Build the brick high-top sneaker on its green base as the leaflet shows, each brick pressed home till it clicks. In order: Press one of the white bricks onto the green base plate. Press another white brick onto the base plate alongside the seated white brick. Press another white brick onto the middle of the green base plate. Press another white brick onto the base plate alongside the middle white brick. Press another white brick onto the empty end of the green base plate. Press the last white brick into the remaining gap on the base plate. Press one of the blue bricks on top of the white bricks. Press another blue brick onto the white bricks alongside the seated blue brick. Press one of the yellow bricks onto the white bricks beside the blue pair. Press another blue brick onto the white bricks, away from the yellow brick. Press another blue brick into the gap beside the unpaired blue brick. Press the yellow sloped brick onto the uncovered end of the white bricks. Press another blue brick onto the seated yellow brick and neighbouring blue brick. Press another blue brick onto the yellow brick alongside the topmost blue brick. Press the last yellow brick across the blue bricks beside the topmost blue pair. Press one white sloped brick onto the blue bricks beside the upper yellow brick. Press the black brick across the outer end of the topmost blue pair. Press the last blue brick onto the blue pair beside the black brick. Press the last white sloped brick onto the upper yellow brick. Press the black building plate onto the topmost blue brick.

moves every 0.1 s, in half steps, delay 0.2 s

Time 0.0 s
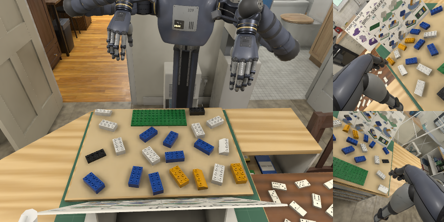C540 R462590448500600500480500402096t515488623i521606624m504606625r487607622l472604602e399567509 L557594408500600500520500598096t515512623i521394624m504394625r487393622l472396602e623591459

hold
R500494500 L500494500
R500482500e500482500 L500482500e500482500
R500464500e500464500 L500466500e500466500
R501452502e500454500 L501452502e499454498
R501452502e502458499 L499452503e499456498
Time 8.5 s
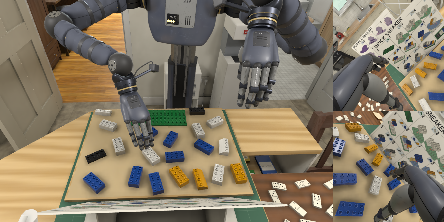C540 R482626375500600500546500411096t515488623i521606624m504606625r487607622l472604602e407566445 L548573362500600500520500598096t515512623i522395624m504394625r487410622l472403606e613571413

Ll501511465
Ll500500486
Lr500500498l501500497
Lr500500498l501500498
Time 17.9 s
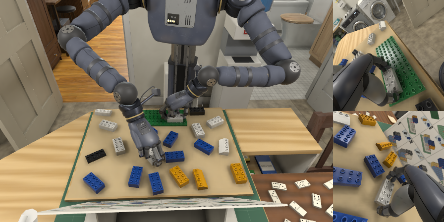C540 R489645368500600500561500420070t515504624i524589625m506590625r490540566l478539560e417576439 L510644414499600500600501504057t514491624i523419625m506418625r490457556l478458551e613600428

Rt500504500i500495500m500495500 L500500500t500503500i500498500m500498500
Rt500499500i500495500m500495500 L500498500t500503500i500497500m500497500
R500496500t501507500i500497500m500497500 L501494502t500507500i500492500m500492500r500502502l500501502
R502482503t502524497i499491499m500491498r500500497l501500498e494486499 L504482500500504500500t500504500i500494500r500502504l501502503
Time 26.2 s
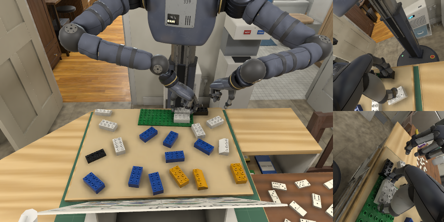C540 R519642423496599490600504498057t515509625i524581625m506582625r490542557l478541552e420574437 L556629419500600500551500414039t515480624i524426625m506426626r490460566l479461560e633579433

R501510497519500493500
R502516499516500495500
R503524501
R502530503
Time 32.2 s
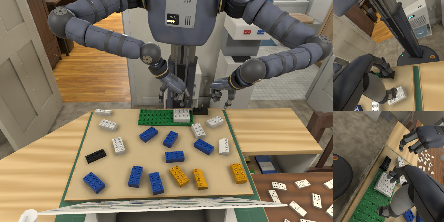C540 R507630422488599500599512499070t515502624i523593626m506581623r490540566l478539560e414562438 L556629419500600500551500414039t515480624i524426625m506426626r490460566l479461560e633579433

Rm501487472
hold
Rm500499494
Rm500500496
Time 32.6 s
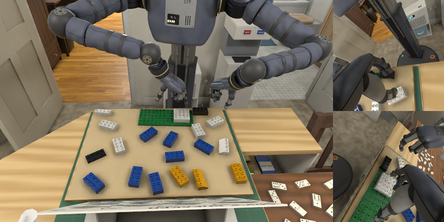C540 R507630422488599500599512499071t515488623i516606624m506544579r490540566l478539560e414562438 L556629419500600500551500414039t515480624i524426625m506426626r490460566l479461560e633579433

R494500499500504500500t500512502i499492502 L497502495
R486500497499510498500t500516500i499488501 L491508485
R475502494500520496500t500514498i500488501 L483518473
R463504490499532494500t500509493i500489494 L477530463
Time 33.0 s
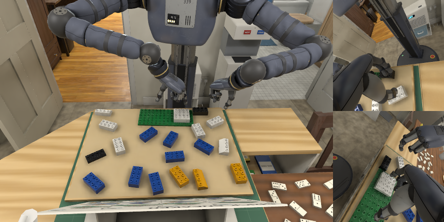C540 R507630422488599500599512497063t515494624i515601625m506543575r490540566l478539560e414562438 L555629418500600500551500414039t515480624i524426625m506426626r490460566l479461560e633579433

R448504485499544494500t500510487i500487487 L480534463
R439504481497552492500t501510485i501487483 L487534480
R435504482496554490500t501512489i501490488 L496524493
R436504483496556490500t501509495i502491495 L500512500
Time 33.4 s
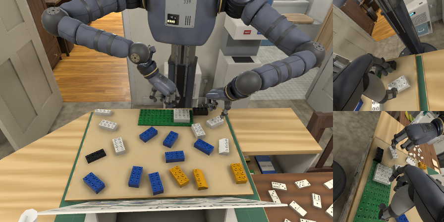C540 R498631419493600502595507471036t515511615i515582616m506543575r490540566l478539560e405563445 L551635411500600501551500414039t515480624i524426625m506426626r490460566l479461560e627583429

R435504482495556491500t500505499i500497501m500500499r500500499l501501499
R433506483493556493500t500502499i500497500r501500500l501500500
R433506483494558494500t500502499i500498499
R435508482492558495500
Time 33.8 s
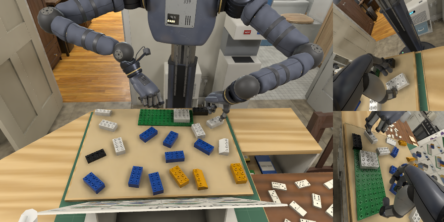C540 R484632415500600500576500435022t516521607i516573609m506543574r490540566l479539559e394567460 L551638411500600500551500414039t515480624i524426625m506426626r490460566l479461560e626584429

R436508481492556495500t500502499i501494498r499500499l500500499
R437506482491556496500t501510497i502488495m500500497r499500497l500500498e486514542
R436506483491556496500t500501500i500498500m500500501r499500500l500501500e491510534
R436508483489558497500t500498501i499505502r500500501l500500501
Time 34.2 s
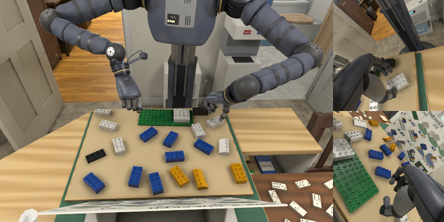C540 R470634411503600494542493409017t516524606i517568607m506543574r490540565l479539559e388572473 L551638411500600500551500414039t515480624i524426625m506426626r490460566l479461560e626584429

R436510483490558499500
R437510482491556501500
R442512482491552501500
R450514484492546503500
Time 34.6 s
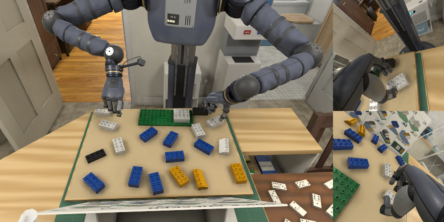C540 R456635408501599486501486401018t517524606i517570607m506543575r490540566l479539560e387575479 L551638411500600500551500414039t515480624i524426625m506426626r490460566l479461560e626584429

R462516488495536503500
R475518494497524502500
R487516498498512501500
hold
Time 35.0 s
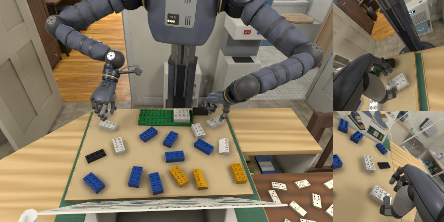C540 R446638404495598481471481406018t517523606i517571608m506543575r490540566l479539560e388580480 L551638411500600500551500414039t515480624i524426625m506426626r490460566l479461560e626584429

R500502500
R500500500500500500500
hold
L500504500
L500514500498500501500
L500524500
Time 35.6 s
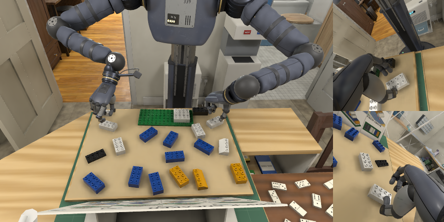C540 R445640404494598481468480407018t517523606i517571608m506543575r490540566l479539560e389581480 L551638411500600500551500414039t515480624i524426625m506426626r490460566l479461560e626584429

L500530500
L500528500
L500520500
L500512500
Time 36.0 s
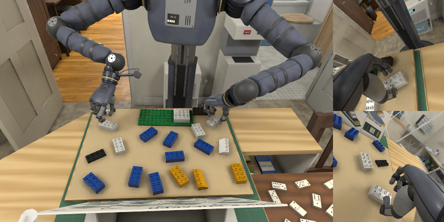C540 R445640404494598481468480407018t517523606i517571608m506543575r490540566l479539560e389581480 L551642411500600500551500414039t515480624i524426625m506426626r490460566l479461560e626586429

hold
hold
hold
Lt500496501i500505500m500506500
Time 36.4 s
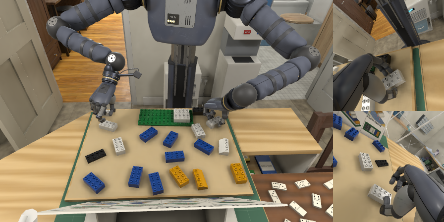C540 R445640404494598481468480407018t517523606i517571608m506543575r490540566l479539560e389581480 L551645411500600499551500414039t515480624i524426625m506426626r490460566l479461560e625587430

hold
Lt500496500i500505500m500506500
Lt500495500i500505500m500506500
Lt500499500i500505500m500501500
Lt500498499i500501500m500502499
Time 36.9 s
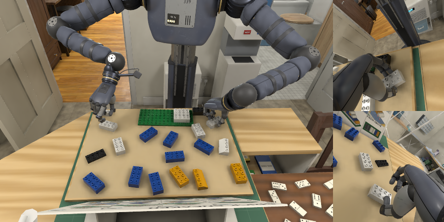C540 R445640404494598481468480407018t517523606i517571608m506543575r490540566l479539560e389581480 L551645411500600499551500414030t515477625i524431625m506432626r490460566l479461560e625587430

Lt501483495i499506498m500508496r500500499l500500499
Lt503469489i498513496m499515494r500500497l500500497
Lt504461484i497518494m499519492l501500497
Li497518493r500500497
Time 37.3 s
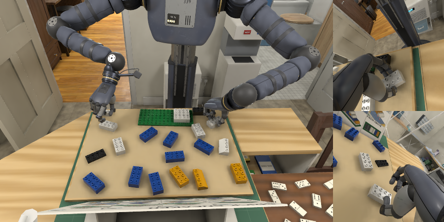C540 R445640404494598481468480407018t517523606i517571608m506543575r490540566l479539560e389581480 L551645411500600499551500414027t515475624i524433625m506433625r490460565l479461559e625587430

L498490501i498519493r500500497l501499498
L496476500m499519491l500500498
L479462501499506498500r500500497l500500498
L454454505498514497500r500500497l500500498e466494464
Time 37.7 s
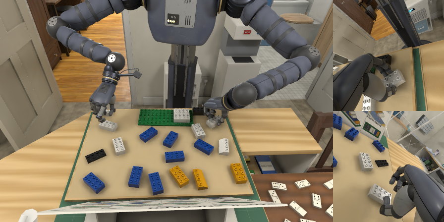C540 R445640404494598481468480407018t517523606i517571608m506543575r490540566l479539560e389581480 L551644411500600499551500414025t515474624i524434625m506434625r490460562l479460556e625587429

L424456507498520497500e439500446
Re501496494 L402464509498526497500t504462484r500499497l500499498
L391476511495532496500
L389484510495534496500
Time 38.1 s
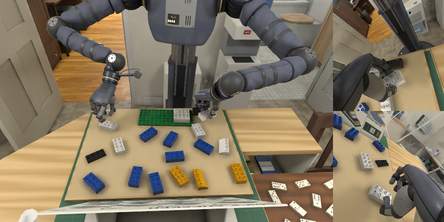C540 R445640404494598481468480407018t517523606i517571608m506543575r490540566l479539560e389581480 L539635412501600498541498409025t515474624i524434625m506434625r490460559l479460553e618586423

L389490510493532497500m500519492r500499499l500499499
L388496513493532497500
L399508511494532499500
L414524509494528499500r499499499
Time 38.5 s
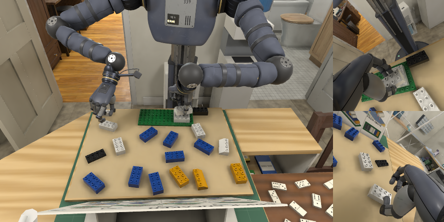C540 R445640404494598481468480407018t517523606i517571608m506543575r490540566l479539560e389581479 L516632414503600493517493402025t515474624i525434625m507434625r490459557l478459552e593588411

L443536507494520499500
L479538504
L501530502
hold
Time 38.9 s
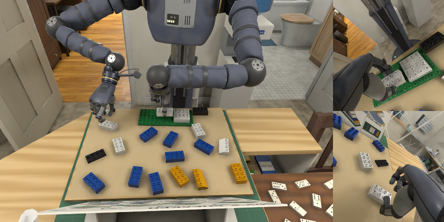C540 R445640404494598481468480407018t517523606i517571608m506543575r490540566l479539560e389581479 L500637415504599490499490401025t515474624i525434625m508434625r490458556l478458551e571589408

hold
hold
L500500500
R499506498 L503504501
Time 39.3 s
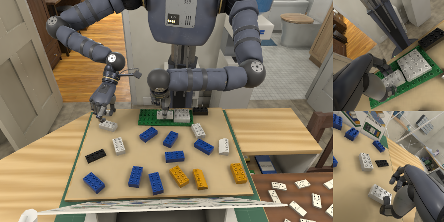C540 R445640404494598481468480407018t517523606i517571608m506543575r490540566l479539560e389581479 L500640415503599489499489401025t515474624i525434625m508434625r490458556l478458551e571591409

R499514498 L506512499501500502500
R499522498 L510516496503500501500
R499528498 L509510492t506462484r500499500
R500528500 L507506493506500501500
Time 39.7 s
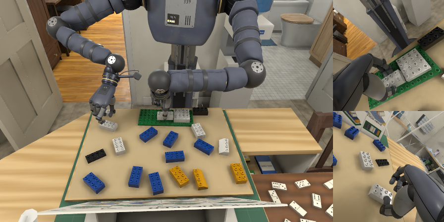C540 R445642404494598481468480407018t517523606i517571608m506543575r490540566l479539560e389581479 L501642415502599490500490401025t515474624i525434625m508434625r490458556l478458551e572591410

R500522500 L503508493515500505500
R502512499 L501516497518500506500
R502506499 L499522498511500503500
L498526501
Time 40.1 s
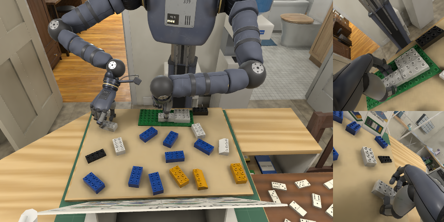C540 R444647404494598481468480407018t517523606i517571608m506543575r490540566l479539560e390584480 L502643415500600497500497400025t516474624i525434625m508434625r490457556l478458551e573593410

L499532503t503462483
L498530501
L500532500
L500524500
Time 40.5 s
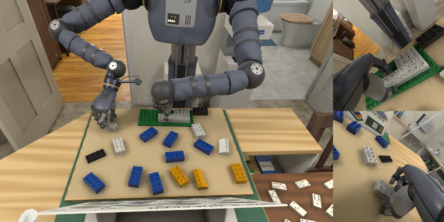C540 R445647404494598481468480407018t517523606i517571608m506543575r490540566l479539560e390584479 L502644415499600500500500400025t516475624i525435624m508435624r490457556l478458551e572594411

L500510500e502498499
L500504500
L500504500
hold
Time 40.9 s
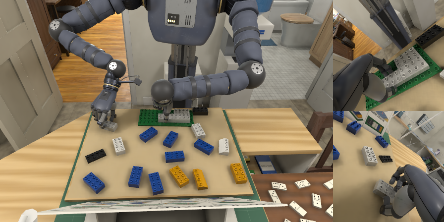C540 R445647404494598481468480407018t517523606i517571608m506543575r490540566l479539560e390584479 L502644415500600500500500400025t516475624i525435624m508435625r490457556l478458551e572593411

hold
hold
Rt501505500i501495500 L500502500t502479495i498509498m498510497
Lt499500500i500501500m500501500
Ri501495500 L498500501t500501500i500499500m500499500
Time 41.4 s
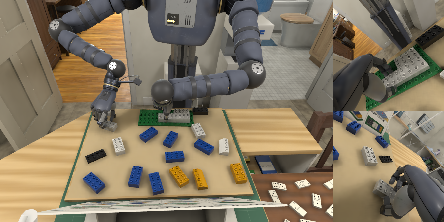C540 R445647404494598481468480407018t517523606i517571608m506543575r490540566l479539560e390584479 L502644415500600500500500400025t516475624i525435624m508434625r490457556l478458551e572593410

Ri500495500 Lt500502500i500498500m501498500
Rt500501500i500495500 L500498500t500503500i500496500m500496500
Rt499499500i500498499m500500499 L500496500t500505500i500493500m500494500r500501502l500501501
Rt500504498i501495497m500500497r500500498l500501498 L502484499500496500500t500504500i500495500m499495500r500500504l500501504
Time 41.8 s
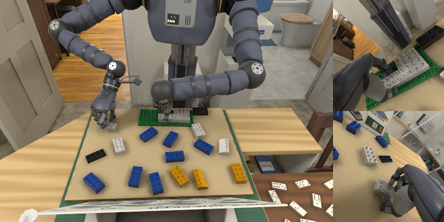C540 R445647404494598481468480407011t518528606i518565608m506543575r490540566l479539560e390584479 L502644415500600500500500400030t516478624i525433625m508433625r490457556l478458551e572593410

R502500503t501508496i502491495r500500497l501500497 L505474497500490500500t500501500i499497500r500501504l500501503
R512496509500498500500t501509496m500500497l501501497 L514472492500476500500m499499500r500502506l501501505
R527490514500494500500t501511496i502488495m500500497r500500497l501501497 L523476488500462500500t499499500r500502505l501501504
R549480522501492502500m500500497r500500497 L533482484500450500500r500501504l501501504
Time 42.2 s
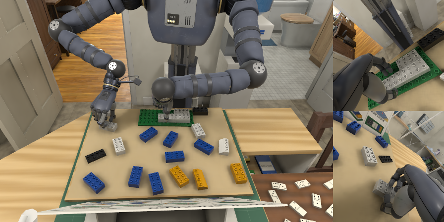C540 R445647404494598481468480407011t517528606i518565608m506543572r490540564l479539558e390584479 L502641414500600500503500400040t516482624i525427625m507427625r490458560l478460554e574592410

R569472532503490501500m500500497l500500498e515512474 L538484481500442500500r500500502
R587466542502486499500t502511495m500500497r500500497l500500498e525516464 L538488481500436500500r500500502
R599464547502484499500e534526456 L538492481500436500500r500500501
R605464548502484499500m500500497r500501497l500501498e549536446 L538494481500436500500
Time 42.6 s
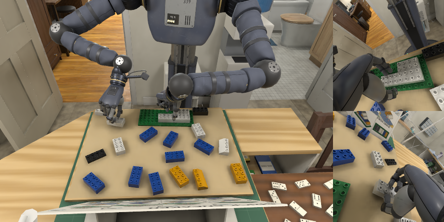C540 R454643409495598482473481406011t516528607i518564608m506543569r490540561l479540555e392586477 L508636411500600500537500407039t515481624i524427625m507427625r490460565l479461559e587592412

R608468549503484501500e561542439 L540494480500436500500
R611476546503482501500m500500497l500501498e575546435 L540496480501436502500
R611488542503482501500m500501498r500501499e585546440 L537498480501438502500
R597512527502486499500e580544455 L537498480500438500500
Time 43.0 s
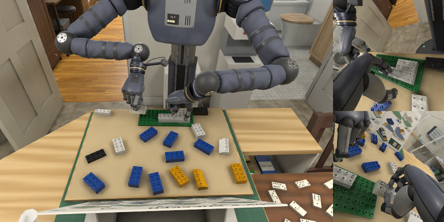C540 R476636419497598482484482403011t516528607i518564608m506544565r490541558l478541552e401593466 L516635407500600500576500435039t515481624i524427625m507427625r490460566l479461559e604592418

R577534511502490499500e568538472 L537498480500436500500
R547542499r500501499e542526488 L538502481500436500500
R522536494 L536502482500438500500
R509522495 L533504484500444500500
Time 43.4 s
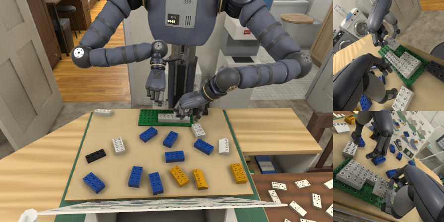C540 R497638424499599483495483402011t516528607i518564608m506544563r490542557l478541551e418602456 L524634402500600500597500476039t515481624i524427625m507427625r490460566l479461559e619591426

L527508486500452500500
L518514491500468500500
L511516495499482498500
L505512497499492498500
